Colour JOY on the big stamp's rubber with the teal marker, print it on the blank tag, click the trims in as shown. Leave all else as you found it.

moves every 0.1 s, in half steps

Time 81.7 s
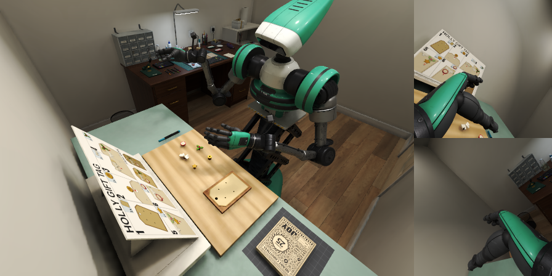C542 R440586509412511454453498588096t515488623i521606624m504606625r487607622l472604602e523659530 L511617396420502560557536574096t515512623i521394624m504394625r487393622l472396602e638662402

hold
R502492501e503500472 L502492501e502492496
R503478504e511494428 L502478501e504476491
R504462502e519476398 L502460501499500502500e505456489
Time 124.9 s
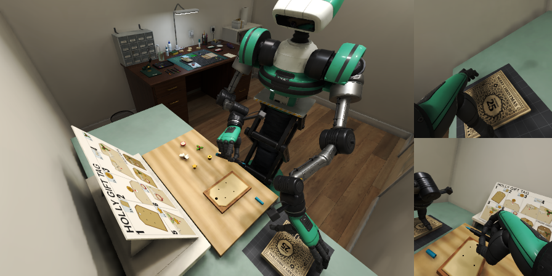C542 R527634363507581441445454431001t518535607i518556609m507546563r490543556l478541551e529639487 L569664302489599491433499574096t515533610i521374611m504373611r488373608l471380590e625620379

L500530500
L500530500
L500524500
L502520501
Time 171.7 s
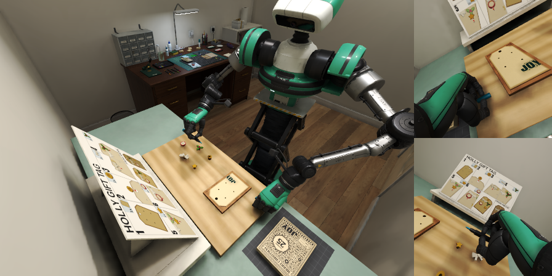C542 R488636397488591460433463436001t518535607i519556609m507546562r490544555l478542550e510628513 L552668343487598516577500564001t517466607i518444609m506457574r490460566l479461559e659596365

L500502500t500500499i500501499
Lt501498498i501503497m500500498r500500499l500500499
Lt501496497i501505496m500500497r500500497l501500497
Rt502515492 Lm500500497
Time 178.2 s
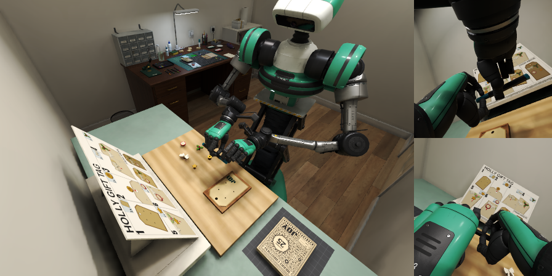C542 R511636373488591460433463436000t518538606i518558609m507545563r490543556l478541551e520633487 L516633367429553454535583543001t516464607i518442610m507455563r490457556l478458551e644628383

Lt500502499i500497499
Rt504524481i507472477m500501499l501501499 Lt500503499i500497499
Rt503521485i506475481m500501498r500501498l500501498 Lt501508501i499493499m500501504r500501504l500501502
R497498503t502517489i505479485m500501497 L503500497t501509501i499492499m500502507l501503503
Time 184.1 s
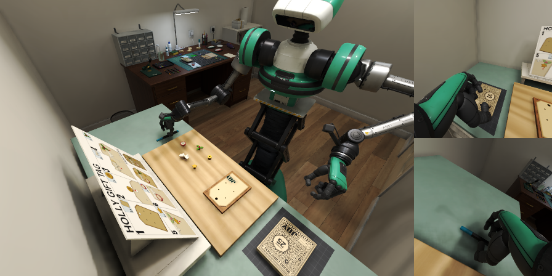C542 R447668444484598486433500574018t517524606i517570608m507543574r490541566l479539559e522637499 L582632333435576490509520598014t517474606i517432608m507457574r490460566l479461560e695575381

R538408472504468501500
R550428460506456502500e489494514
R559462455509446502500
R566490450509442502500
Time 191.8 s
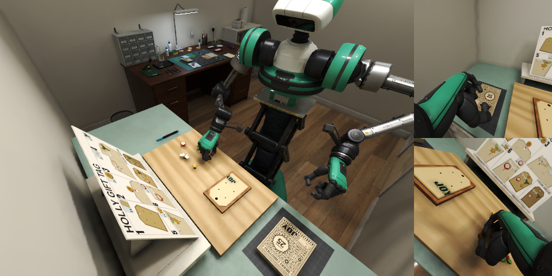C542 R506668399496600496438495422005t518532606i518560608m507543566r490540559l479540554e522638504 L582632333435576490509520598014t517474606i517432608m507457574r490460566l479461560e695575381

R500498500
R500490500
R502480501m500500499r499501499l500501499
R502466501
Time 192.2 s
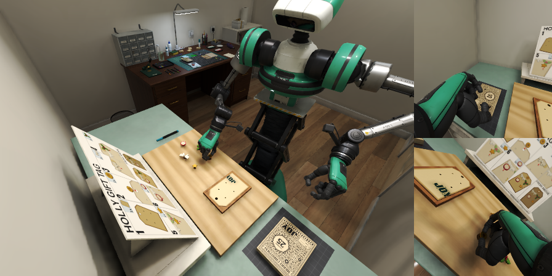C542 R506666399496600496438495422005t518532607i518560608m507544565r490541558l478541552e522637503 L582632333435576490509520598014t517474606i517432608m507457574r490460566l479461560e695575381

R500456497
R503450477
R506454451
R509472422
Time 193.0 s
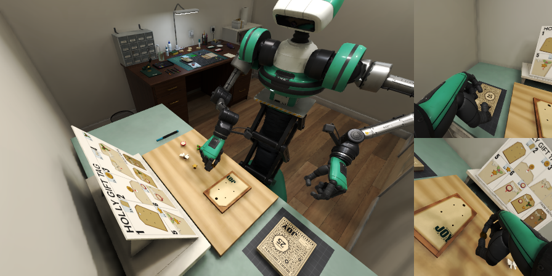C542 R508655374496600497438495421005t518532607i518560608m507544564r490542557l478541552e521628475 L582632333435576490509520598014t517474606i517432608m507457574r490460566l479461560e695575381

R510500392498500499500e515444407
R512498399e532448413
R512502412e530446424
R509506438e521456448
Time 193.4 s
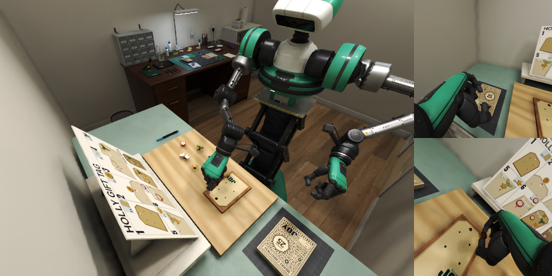C542 R511655350497600497438496421005t518532607i518560608m507544564r490542557l478541552e525616456 L582632333435576490509520598014t517474606i517432608m507457574r490460566l479461560e695575381

R502510466e511472473
R500510487
hold
R500500500
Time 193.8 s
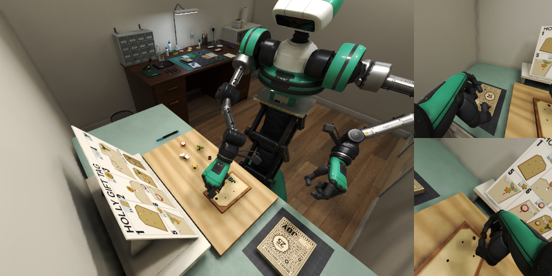C542 R511657346497600496438495421005t518532607i518560608m507544564r490542557l478541552e527612452 L582632333435576490509520598014t517474606i517432608m507457574r490460566l479461560e695575381

hold
hold
R501510498
R501522498e497498500
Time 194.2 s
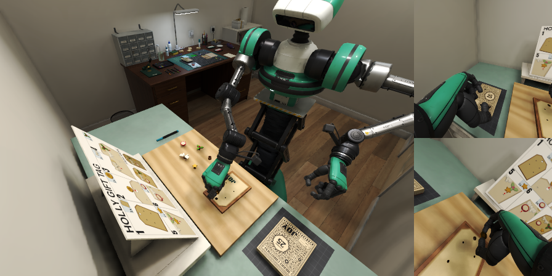C542 R511658345497600496438495421005t518532607i518560608m507544564r490542557l478541552e527612452 L582632333435576490509520598014t517474606i517432608m507457574r490460566l479461560e695575381

R501530498e494494498
R500530497e494492498
R500524497e497492497
R498516499e499494502
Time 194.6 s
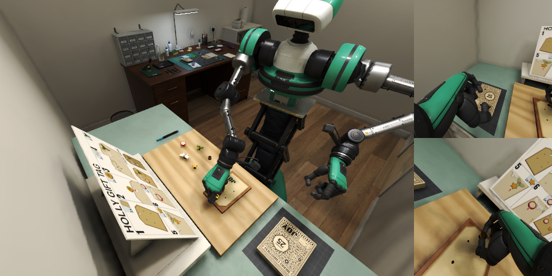C542 R511664345497600496438495422005t518532607i518560608m507544564r490542557l478541552e526611451 L582632333435576490509520598014t517474606i517432608m507457574r490460566l479461560e695575381

R499506502e499498502
Re499500502
hold
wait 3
R500500500
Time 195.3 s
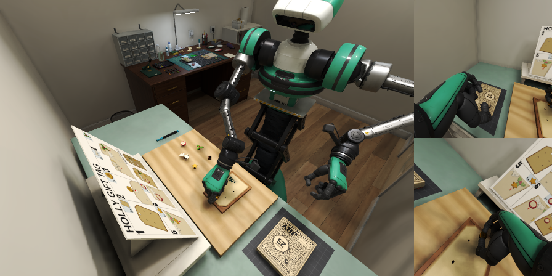C542 R511665345497600496438495422005t518532607i518560608m507544564r490542557l478541552e526611451 L582632333435576490509520598014t517474606i517432608m507457574r490460566l479461560e695575381

R498502499
R500504500e494492501
R500504500e490490502
Re492492501
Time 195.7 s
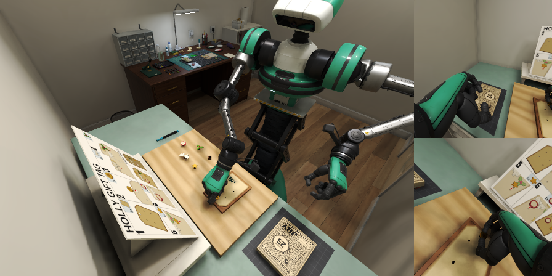C542 R511666345497600496438495422005t518532607i518560608m507544564r490542557l478541552e525610451 L582632333435576490509520598014t517474606i517432608m507457574r490460566l479461560e695575381

R500504500
R500502500e496492502
R502504501e494492501
Re494494501
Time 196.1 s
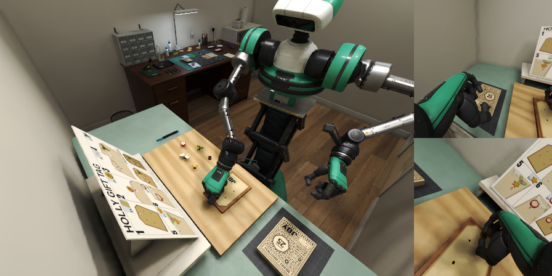C542 R511666345497600496438495422005t518532606i518560608m507544564r490542557l478541552e524608451 L582632333435576490509520598014t517474606i517432608m507457574r490460566l479461560e695575381

R500504500
R500500500
hold
hold
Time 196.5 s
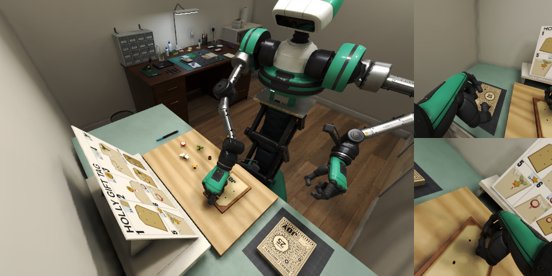C542 R511666345497600496438495422005t518532606i518560608m507544564r490542557l478541552e524608451 L582632333435576490509520598014t517474606i517432608m507457574r490460566l479461560e695575381

hold
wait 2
Ri501497499
Rt500501500i500499500
Rt500499500i500501500
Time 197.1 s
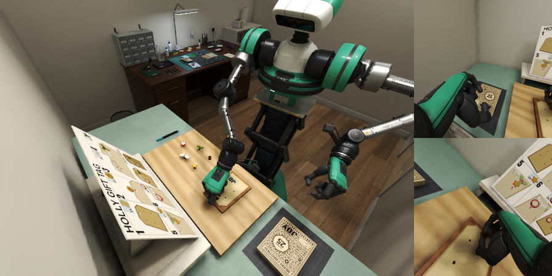C542 R511666345497600496438495422006t518532606i518561609m507544564r490542557l478541552e524608451 L582632333435576490509520598014t517474606i517432608m507457574r490460566l479461560e695575381

Rt500498500
Rt500497500i500502499
Rt500497500i500502499
Rt499495500i499506499m500500502r500500502l500499501
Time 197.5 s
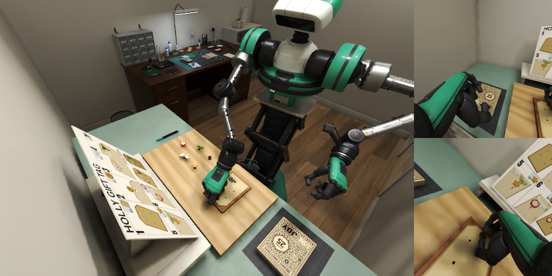C542 R511666345497600496438495422010t518529606i518563608m507544564r490542557l478541552e524608451 L582632333435576490509520598014t517474606i517432608m507457574r490460566l479461560e695575381

Rt499495501i499504500m500499506r500499504
Rt499495500m500500506l501498503
Rm499500506l501498503
R499498502m499500504r500500502l501499505
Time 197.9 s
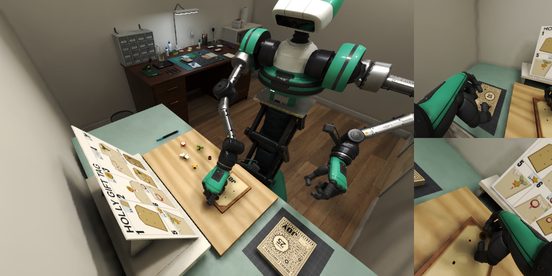C542 R511666345497600496438495422017t517524606i517567608m506544572r490541561l479539555e524608451 L582632333435576490509520598014t517474606i517432608m507457574r490460566l479461560e695575381

R499492502497500500500t500499501m500500503r500500502
R500486500t501502501r500500502
R500484500t501503500m500500501r500500502l500500502
R503484500r500500502
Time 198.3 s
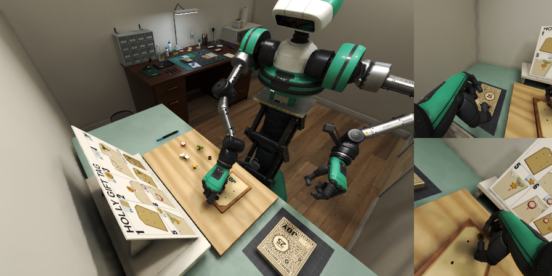C542 R511664345497600495438494422015t517525607i517567608m506544574r490541564l479539559e523608452 L582632333435576490509520598014t517474606i517432608m507457574r490460566l479461560e695575381

Rr500500502
R500496500t500501500
Rr500499501
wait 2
Rt500503500i500497500
Rt500505500i501495500
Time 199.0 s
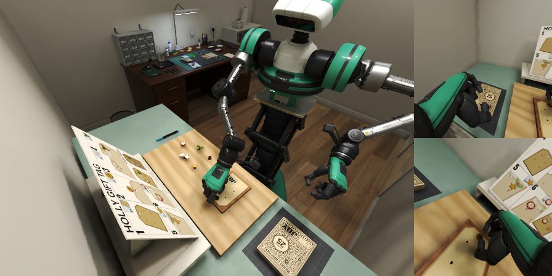C542 R511663345497600495438494422011t517528606i517566608m506543574r490540566l478539560e522608452 L582632333435576490509520598014t517474606i517432608m507457574r490460566l479461560e695575381

Ri501495500
Ri501495500
Ri500495500
Rt500501500i500495500
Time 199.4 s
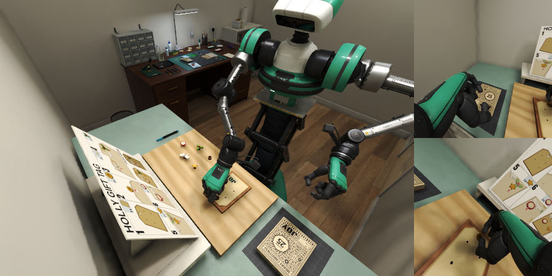C542 R511663345497600495438494422004t517532606i518559608m506543574r490540566l478539560e523608452 L582632333435576490509520598014t517474606i517432608m507457574r490460566l479461560e695575381

Rt500502500i500495500
Rt500503500i501495500
Rt500504500i501495500
Rt500504500i501495499
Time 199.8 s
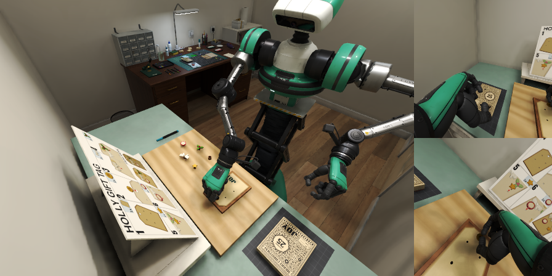C542 R511663345497600495438494422000t517536607i519553608m506543574r490540566l478539560e523608452 L582632333435576490509520598014t517474606i517432608m507457574r490460566l479461560e695575381

Rt500503500
Rt500503500
R500502500t500504500
R500508500t500505500
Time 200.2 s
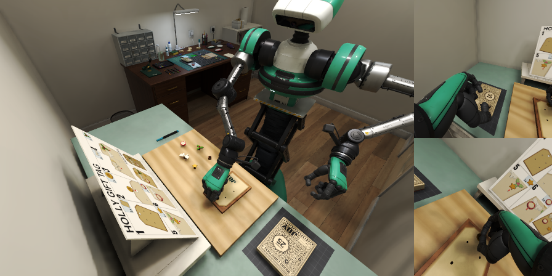C542 R511663345497600495438494422000t517539607i519552608m506543574r490540566l478539560e523608452 L582632333435576490509520598014t517474606i517432608m507457574r490460566l479461560e695575381

R502514501502500501500t500500499
R500516500t500502498i500497499m500500498r500501498l501500498
R500516500m500500497r500500497
R499518502t501504498i501496498m500500497l501500497
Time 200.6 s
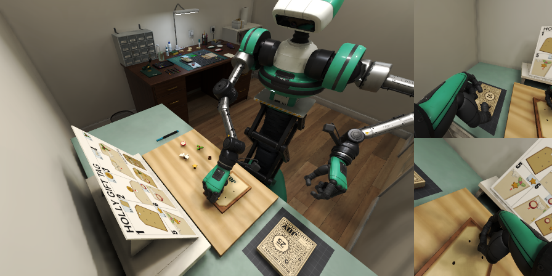C542 R511665345496600495438494422000t517540606i519551607m506543572r490540564l479539558e524608451 L583632333435576490509520598014t517474606i517432608m507457574r490460566l479461560e695575381

R499524502t501508496i501493496m500500497r500500497e504500498
R499530502t502509495i502491495m500500497r500500497l500500497e503498497
R499532502t502509496i501492496m500500497r500500497e503498497
Rm500500497r500500497l501501498
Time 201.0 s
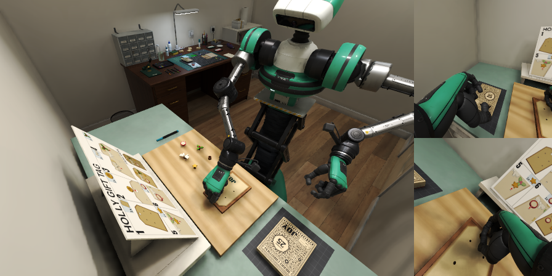C542 R511666345496600494438493422000t517540604i520550606m506544568r490540560l479539555e524607451 L583631333435575490509520598014t517474606i517432608m507457574r490460566l479461560e695575381

Rm500500497r500501497l501501498
Rm500500497l500501498
Rm500500497r500501498l500501498
R499526502t502508497
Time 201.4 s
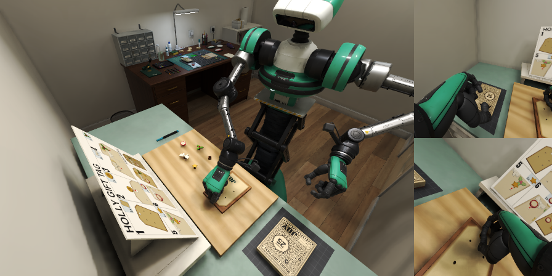C542 R512666345496600494438493422000t517540604i520550605m506544564r490541558l479541552e524607451 L583631333435575490509520598014t517474606i517432608m507457574r490460566l479461560e695575381

R499510502t501502500i500499500m500500502r500500501l500500501
R497490503t501491502i499511502m500500506r500498503l501498503
R491462511t500485502i498519502m500500509r500499506l500500505
R483440527500498500500t500485503i497517502l500499504
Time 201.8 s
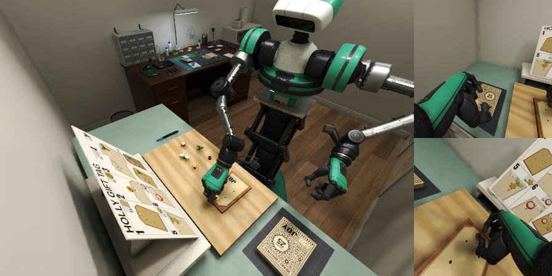C542 R511663345496600496438494422005t517532606i519560607m506543570r490539561l479539555e521606452 L582632332435576490509520598014t517474606i517432608m507457574r490460566l479461560e695575381

R464452558500494500500m500500504
R444478586500490500500t500497500r500500502l500500502
R431494599500488500500i499501500m500500501r500500502l500500502e420508603
R430498600501488498500
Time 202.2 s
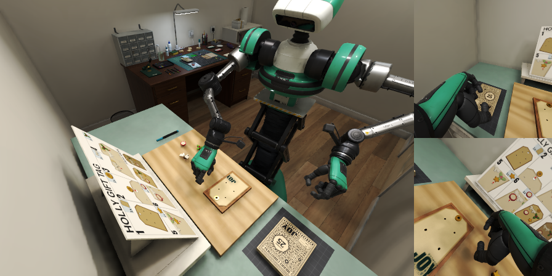C542 R499656364496600495444493417017t517524607i517570608m506543574r490540565l478539559e506608469 L582632333435576490509520598014t517474606i517432608m507457574r490460566l479461560e695575381

R431500601501488498500r500501501
R433500600501488498500
R433498600501488498500
R434498598501488498500e466476601
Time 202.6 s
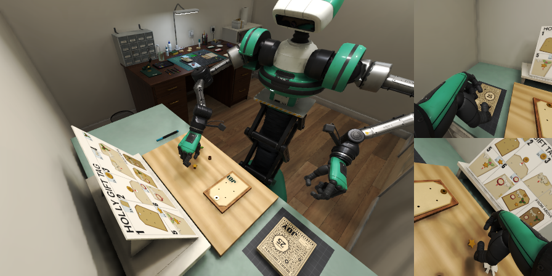C542 R485656385497600495451494413018t517524607i517570608m506543574r490540566l478539559e496607491 L582632333435576490509520598014t517474606i517432608m507457574r490460566l479461560e695575381

R437498591501488498500
R445500579500490500500
R463506552500494500500
R482514529
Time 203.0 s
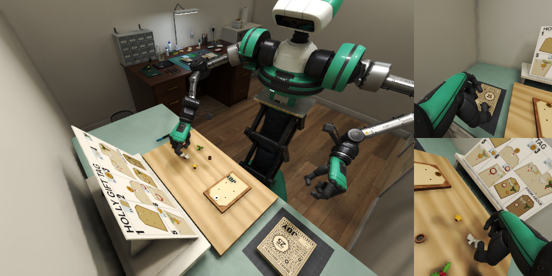C542 R475656399497600494457494410018t517524607i517570608m506543574r490541566l478539559e492602508 L582632333435576490509520598014t517474606i517432608m507457574r490460566l479461560e695575381

R492510509
hold
hold
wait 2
R502500501
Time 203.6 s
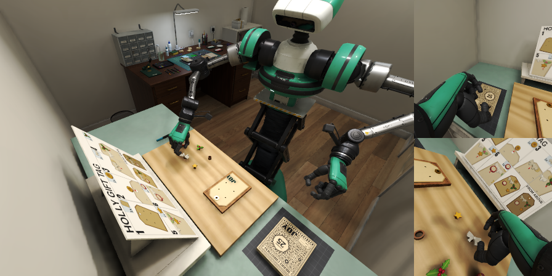C542 R474657400498600495457494410018t517524607i517570608m506543574r490541566l478539559e492602509 L582632333435576490509520598014t517474606i517432608m507457574r490460566l479461560e695575381

R502504501
R503508500
R503510500
R503510500
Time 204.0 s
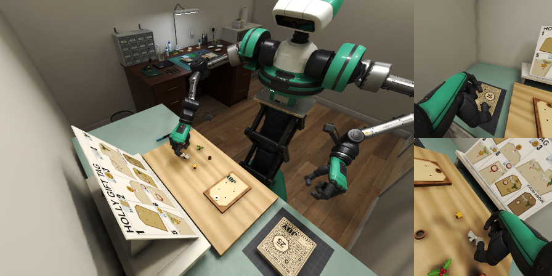C542 R475659400498600495457494410018t517524607i517570608m506543574r490541566l478539559e492603509 L582632333435576490509520598014t517474606i517432608m507457574r490460566l479461560e695575381

R503510500503500500500
R501510498
R501510498
R503512500
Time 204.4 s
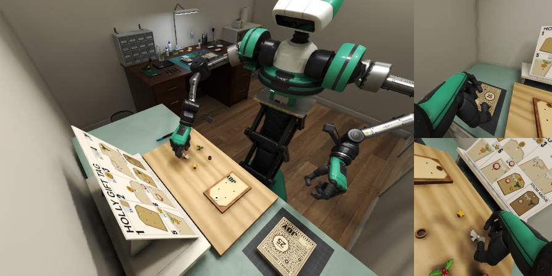C542 R475661400498600496457495410018t517524607i517570608m506543574r490541566l478539559e493604508 L582632333435576490509520598014t517474606i517432608m507457574r490460566l479461560e695575381

R502510501
R500510500
R500510500
R500512500
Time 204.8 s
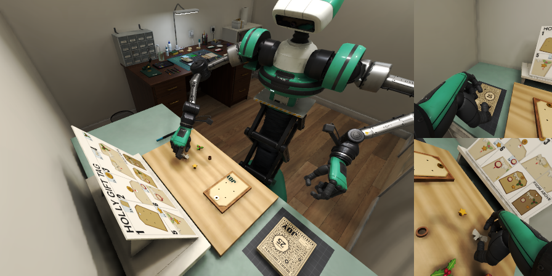C542 R475664400498600496456495410018t517524607i517570608m506543574r490541566l478539559e493605508 L582632333435576490509520598014t517474606i517432608m507457574r490460566l479461560e695575381

R500510500
R500510500
R500510500
R500510500
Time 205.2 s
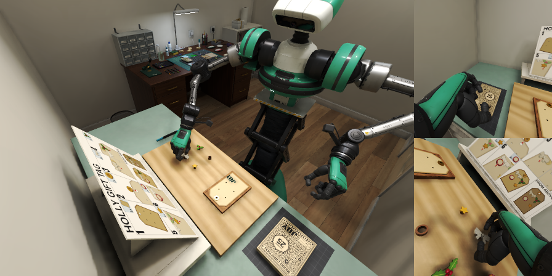C542 R475666400498600496457495410018t517524607i517570608m506543574r490541566l478539559e493606508 L582632333435576490509520598014t517474606i517432608m507457574r490460566l479461560e695575381

R500510500
R500510500
R500510500
R500510500
